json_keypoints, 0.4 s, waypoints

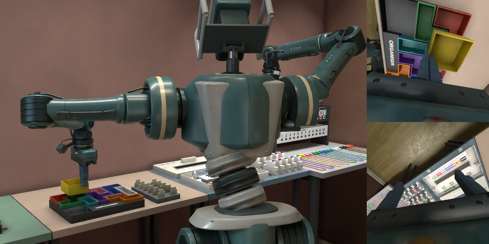R 385 -288 317, 0 0 -100, 0 100 0, 110. L 318 421 88, 1 0 -100, 93 37 1, 1. Base. Camera -1175 444 516, 96 -24 -15, -24 -97 0
{"right": {"points": [385.0, -287.6, 436.7, 384.9, -352.5, 316.6, 384.9, -222.5, 316.7]}, "left": {"points": [316.7, 420.8, 208.2, 327.3, 424.9, 88.3, 307.8, 417.3, 88.2]}, "base": [0.0, 0.0, 0.000]}

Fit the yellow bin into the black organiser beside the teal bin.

{"right": {"points": [385.0, -287.6, 436.6, 385.0, -352.6, 316.6, 385.0, -222.6, 316.7]}, "left": {"points": [222.2, 414.7, 207.6, 231.5, 418.1, 87.6, 212.7, 411.2, 87.6]}}
